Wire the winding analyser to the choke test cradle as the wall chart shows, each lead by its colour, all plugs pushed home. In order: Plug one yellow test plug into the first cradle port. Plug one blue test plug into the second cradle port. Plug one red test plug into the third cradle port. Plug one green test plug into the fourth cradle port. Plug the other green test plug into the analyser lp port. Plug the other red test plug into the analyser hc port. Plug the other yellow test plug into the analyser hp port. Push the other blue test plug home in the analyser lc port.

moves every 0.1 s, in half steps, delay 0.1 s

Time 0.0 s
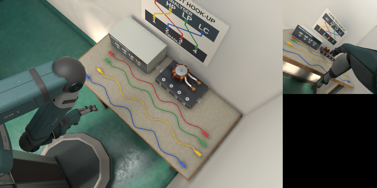C570 R441731314536588530574453548096t515488623i521606624m504606625e453635318

hold
Rm500498500
Ri498500500m500481499
Ri496500500m500456485
Ri495500500m501445462
Rm502460457
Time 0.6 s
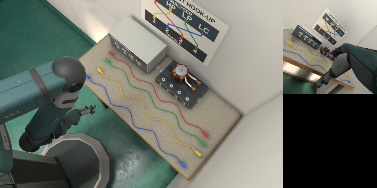C570 R441731314536588530574453548076t515488623i517605624m505552599e453635318

Ri498500500m502483469
Rm501496487
Rm500499493
Rt500501500i500499500
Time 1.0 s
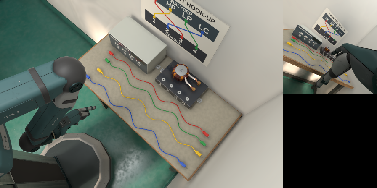C570 R441731314536588530574453548072t515488623i516605624m506544576e453635318

R512492497498502500500t500512501i500489501m500500497
R533478492494506497500t500514501i500488501
R558462489488510497500t500514501i500485501
R576450483484512496500t500513500i500486500
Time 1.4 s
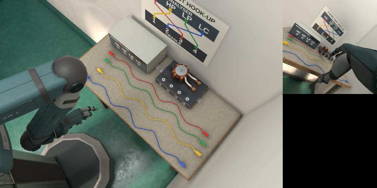C570 R450725312539589523576454547048t515503624i516589625m506544574e457627314

R585444480484512496500t500513500i500487500
R587442478484512496500t500513500i500488500
R589440478482510498500t500511500i500488500
R591440478482508498500t500509500i500488500
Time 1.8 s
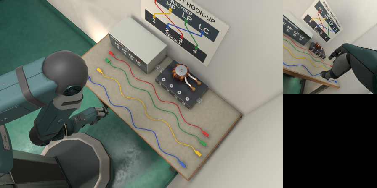C570 R468713307542590509578459546025t515518625i516573625m506544574e463602303

R591440478482506498500t500509500i500495500
R591440478482504498500t500508500i499495500
R591440478482504500500t500503499i500494499m500500499
R591442478482504500500t501512497i502483496m500500497
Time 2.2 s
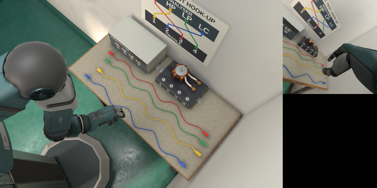C570 R488701302543590496580464549013t515526624i516565625m506544574e458578293

R589442478482502500500t500506499i500494499m500500499
R589440478484500500500t501513497i501490497m500500498
R591440476484500500500t499495501i498509502m500500502
R591440476484500502500t499493502i499509502
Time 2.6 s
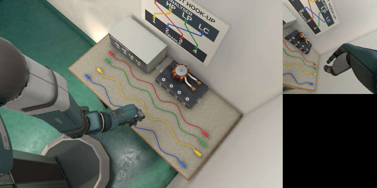C570 R504690298543589486580470552000t516535622i516557623m506544572e451563285

R591442478484498502500t499492502
R591442478484496502500
R591442478482496502500
R591444476484496502500
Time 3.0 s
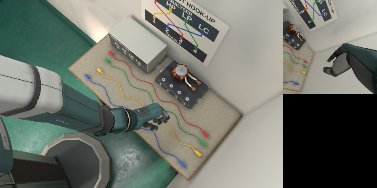C570 R524678293542588476579478557012t515528624i515566625m506544574e445556280

R593446477484496502500
R595450477484494502500
R595456477484494502500
R595462477484494502500
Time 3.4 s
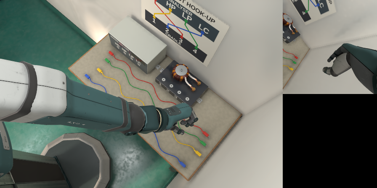C570 R546666288541585466577488563012t515527624i515566625m506544574e446556277

R587474478486494502500
R579486481486494500500
R562494485488494501500
R548498489492496501500
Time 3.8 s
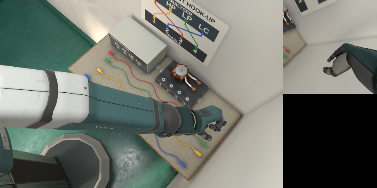C570 R560663284541582460574495567012t515527624i515566625m506544574e452563276

R529498493496498500500
hold
hold
hold
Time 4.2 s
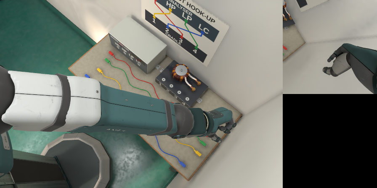C570 R564663283541581459574496567012t515527624i515566625m506544574e454565276

R500500500
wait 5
R500504500
R500510500e500510500
R500518500e500520500
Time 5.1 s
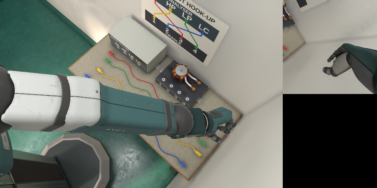C570 R564664283542581459574496567012t515527624i515566625m506544574e454566276

R500524500e498526500
R500530500e500530500
R500536500e500536500
R500544500e502542500
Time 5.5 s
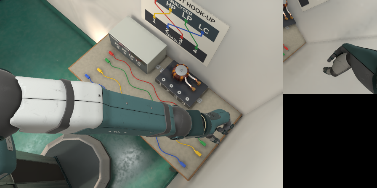C570 R564670283542581459574496567012t515527624i515566625m506544574e454572276

R500550500e502546500
R500552500e504548500
R500546500e502544500
R500540500e500540500
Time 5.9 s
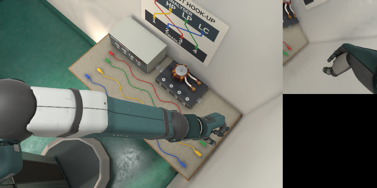C570 R564680283541581459574496567012t515527624i515566625m506544574e455582276

R500538500e498540500
R500542500e500542500
R500542500e500542500
R500542500e500542500
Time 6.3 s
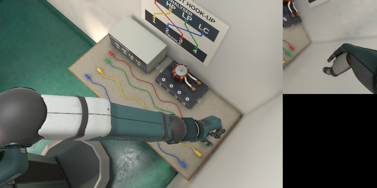C570 R564689283542581459574496567012t515527624i515566625m506544574e455591276

R498542500e500542500
R498542500e500542500
R500542500e500544500
R502544500e500546500
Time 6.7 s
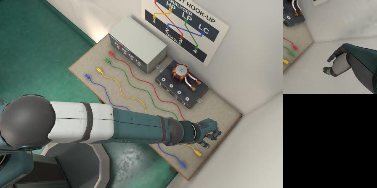C570 R564698283542581459574496567012t515527624i515566625m506544574e455600276

R500544500e500544500
R500542500e500542500
R500542500e500542500
R500542500e500542500
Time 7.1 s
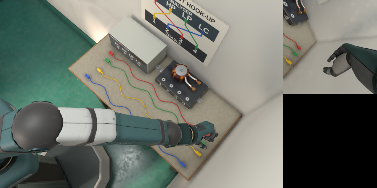C570 R564708283542581459574496567012t515527624i515566625m506544574e455609276

R500542500e500542500
R500540500e500542500
R500542500e500542500
R500542500e500542500
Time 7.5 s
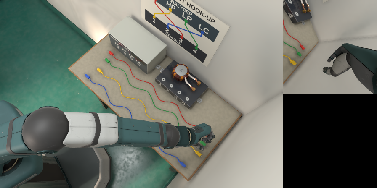C570 R564716283542581459574496567012t515527624i515566625m506544574e455618276

R500542500e500542500
R500542500e500542500
R498542500e500542500
R498542500e500542500
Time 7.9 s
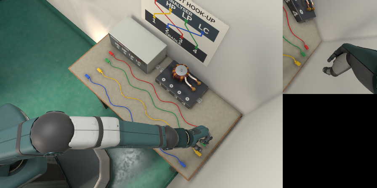C570 R564726283542581459574496567012t515527624i515566625m506544574e455627276

R500540500e500542500
R500540500e500542500
R500542500e500542500
R500542500e500542500
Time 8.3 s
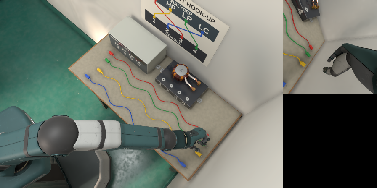C570 R564734283542581459574496567012t515527624i515566625m506544574e455636276

R500542500e500542500
R500542500e500542500
R500542500e500542500
R500542500e500542500
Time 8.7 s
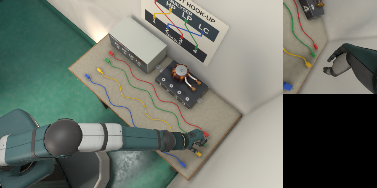C570 R564743283542581459574496567012t515527624i515566625m506544574e455645276

R500542500e500542500
R500540500e500542500
R500538500e498540500
R500536500e498540500
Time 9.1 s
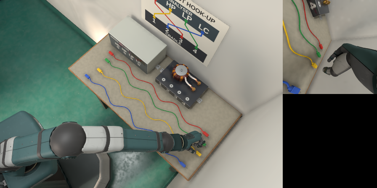C570 R564752283542581459574496567012t515527624i515566625m506544574e455654276

R500530500e496536500
R500522500e498526500
R500514500e500516500
R500508500e500508500
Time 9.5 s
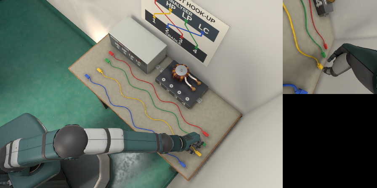C570 R564757283542581459574496567012t515527624i515566625m506544574e454659276

hold
hold
hold
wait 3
R509516495496498498500
